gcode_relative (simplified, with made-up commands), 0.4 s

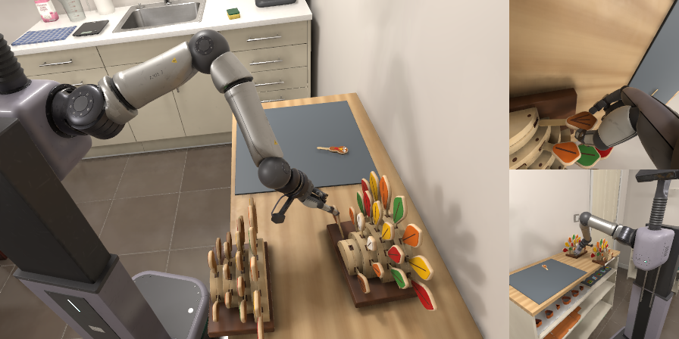R 92 -680 67, -9 -88 -46, 70 28 -66, 19, tips 13 18 104, 13 61 105, 6 37 56, -9 35 49. Base. Camera -465 -689 712, 70 24 -67, 23 -97 -11

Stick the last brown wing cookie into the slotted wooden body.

G91 G1 X-4.1 Y-1.5 Z-2.1 A0.0 B0.0 C0.0 S3.4
